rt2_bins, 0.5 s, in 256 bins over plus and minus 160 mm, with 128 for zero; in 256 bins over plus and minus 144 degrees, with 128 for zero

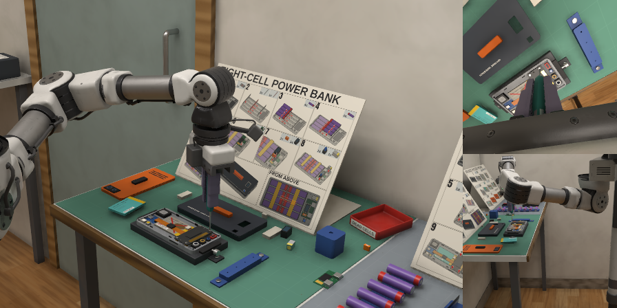R 659 -35 952, 0 0 -100, -13 -99 0, 14. Base. Camera 132 -912 1466, 51 77 -38, 84 -53 3

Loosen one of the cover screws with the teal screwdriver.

0 128 128 127 128 128 165 255 128 128 128
